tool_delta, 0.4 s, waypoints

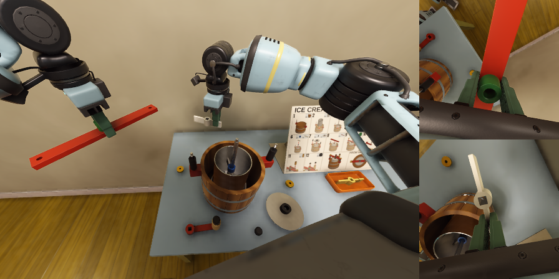R 25 316 406, 1 100 0, 38 -1 93, 5. L -266 235 275, 0 100 0, -75 0 66, 32. Base. Head -18 45. Camera 550, 0 71 71, 100 0 0

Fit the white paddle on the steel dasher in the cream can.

R525429431500500421499 L500500499500500500468 B500500500
